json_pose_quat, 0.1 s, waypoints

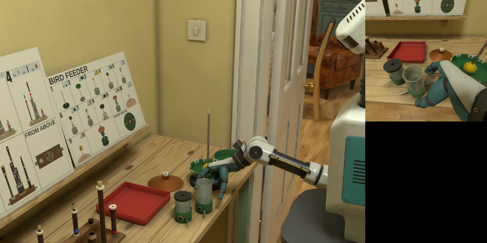R 503 -272 819, 14 58 -80, 97 -22 0, 81, tips 15 -1 125, 24 94 125, 6 95 126, -10 40 62, -22 39 58. Base. Camera -52 1034 1623, 42 -83 -36, -89 -45 0
{"arm": {"position": [0.503, -0.272, 0.819], "rotation": [0.196, -0.741, -0.592, -0.248], "gripper": 0.081, "thumb": [0.015, -0.001, 0.125], "index": [0.024, 0.094, 0.125], "middle": [0.006, 0.095, 0.126], "ring": [-0.010, 0.040, 0.062], "little": [-0.022, 0.039, 0.058]}, "base": [0.000, 0.000, 0.000]}

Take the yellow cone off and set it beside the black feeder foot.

{"arm": {"position": [0.502, -0.279, 0.827], "rotation": [0.202, -0.740, -0.590, -0.251], "gripper": 0.080, "middle": [0.007, 0.094, 0.126], "ring": [-0.010, 0.040, 0.065], "little": [-0.021, 0.039, 0.059]}, "base": [0.000, 0.001, 0.000]}
